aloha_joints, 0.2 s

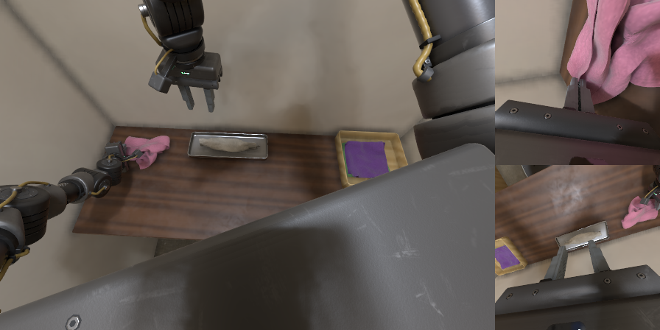R joints 116 5 -109 102 -69 22 36, 479 -40 412, 0 -1 -100, 48 88 0, 38. L joints 55 20 -123 41 14 -23 -163, 728 298 32, 84 -2 -54, -53 15 -83, 2. Torso joints 915. Base. Camera 110 -21 791, 43 -16 -89, -34 -94 0
[0.964, 0.347, -2.155, 0.708, 0.249, -0.403, -2.837, 0.02, 2.024, 0.088, -1.894, 1.779, -1.207, 0.385, 0.622, 0.35, 0.915, 0.000, 0.000, 0.000]

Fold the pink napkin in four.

[1.008, 0.383, -2.139, 0.817, 0.193, -0.454, -2.837, 0.03, 2.018, 0.105, -1.888, 1.789, -1.201, 0.380, 0.637, 0.32, 0.915, 0.000, 0.000, 0.000]
